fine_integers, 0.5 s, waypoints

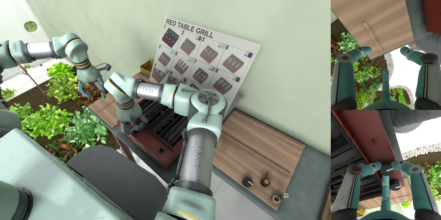R 360 155 97, 0 0 -100, -45 89 0, 24, tips 0 -19 145, 19 11 145, -17 10 145. L 411 420 141, 0 0 -100, -11 -99 0, 74, tips 0 45 147, 39 -22 146, -39 -23 146. Base. Camera 117 -200 676, 51 39 -77, 54 -84 -7
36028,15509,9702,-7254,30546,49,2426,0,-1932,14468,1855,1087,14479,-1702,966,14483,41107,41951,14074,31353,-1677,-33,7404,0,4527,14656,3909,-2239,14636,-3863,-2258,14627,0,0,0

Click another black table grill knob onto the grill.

36067,15462,9848,-7265,30552,39,943,0,190,13376,-957,-483,12703,1079,-609,12714,41182,41996,14013,31350,-1675,-48,7401,0,4535,14653,3976,-2228,14702,-3848,-2239,14622,-5,-18,-5
